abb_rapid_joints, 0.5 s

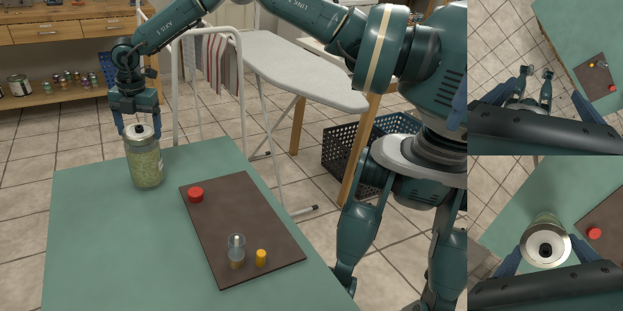R joints -18 118 -46 64 -26 57 110, 245 -735 166, -1 -3 -100, -26 96 -2, 90. L joints 122 8 -86 90 -58 97 -94, 350 -44 402, 0 0 -100, 0 -100 0, 110. Torso joints 411. Base. Camera 794 -226 598, -75 -32 -58, -40 92 1
T_ROB_R: MoveAbsJ [-18.3,118.3,-46.2,63.8,-26.1,56.5,109.8], vmax, fine, tool0;
T_ROB_R: g_MoveTo 90.2;
T_ROB_L: MoveAbsJ [122.2,7.6,-86.1,90.3,-57.8,97.1,-94.1], vmax, fine, tool0;
T_ROB_L: g_MoveTo 110.0;
Set_torso [411.1];
Set_base [0.0,0.0,0.0];

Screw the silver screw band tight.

T_ROB_R: MoveAbsJ [-18.0,118.5,-46.6,64.3,-26.1,56.2,109.9], vmax, fine, tool0;
T_ROB_R: g_MoveTo 101.2;
T_ROB_L: MoveAbsJ [122.1,7.6,-86.2,90.3,-57.8,97.1,-94.1], vmax, fine, tool0;
Set_base [0.1,-0.1,0.0];
